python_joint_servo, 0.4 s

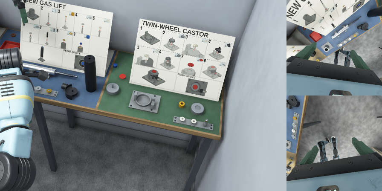R joints 157 44 -83 115 -56 105 -103, 390 -184 284, 0 0 -100, 0 -100 0, 110. L joints 161 42 -96 87 -64 110 -132, 512 262 317, 0 0 -100, 0 -100 0, 110. Torso joints 278. Base. Camera 360 -921 1175, 35 53 -77, 88 -47 8
right.servo_j([2.738, 0.774, -1.444, 2.014, -0.971, 1.840, -1.791])
right.gripper.move(0.110)
left.servo_j([2.813, 0.740, -1.670, 1.517, -1.109, 1.915, -2.305])
left.gripper.move(0.110)
torso.move(0.278)
base.move(0.000, 0.000, 0.000)

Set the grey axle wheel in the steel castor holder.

right.servo_j([2.736, 0.775, -1.445, 2.013, -0.973, 1.839, -1.793])
left.servo_j([2.812, 0.738, -1.671, 1.514, -1.110, 1.915, -2.307])
base.move(0.022, -0.055, 0.135)
